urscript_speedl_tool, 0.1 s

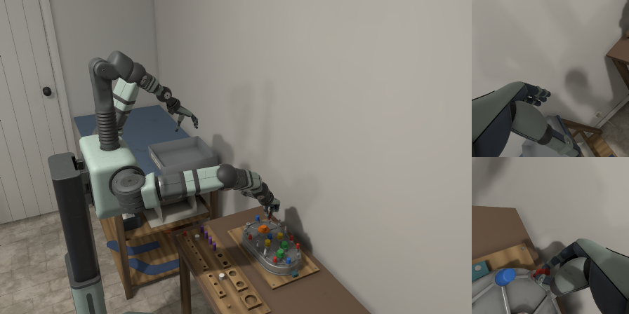R 176 1023 1391, 0 100 -1, 68 0 74, 2, tips 14 28 104, 13 48 106, 5 38 54, -9 35 48. L -211 762 1705, 0 100 0, -89 0 -46, 81, tips 13 10 103, 18 -89 104, 3 -89 105, -11 -90 102. Base. Camera 1108, 1 47 88, 100 -3 0

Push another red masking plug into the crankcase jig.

speedl(in_tool([0.000, 0.000, 0.000, 0.00, 0.00, 0.00]), a=5) # right
rq_move(255) # right
set_thumb([0.000, 0.000, 0.000]) # right
set_index([0.000, 0.000, 0.000]) # right
set_middle([0.000, 0.000, 0.000]) # right
set_ring([0.000, 0.000, 0.000]) # right
speedl(in_tool([0.000, 0.000, 0.000, 0.00, 0.00, 0.00]), a=5) # left
rq_move(0) # left
set_thumb([0.000, 0.000, 0.000]) # left
set_index([0.000, 0.000, 0.000]) # left
set_middle([0.000, 0.000, 0.000]) # left
set_ring([0.000, 0.000, 0.000]) # left
set_base([0.000, 0.000, 0.00])
